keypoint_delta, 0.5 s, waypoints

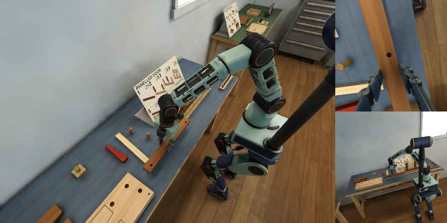R -4 717 420, -4 100 -1, 82 3 -57, 42. Base. Camera 835, 1 74 67, 100 -1 0

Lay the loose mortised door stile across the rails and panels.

R519463516495496501476502509 B500500500
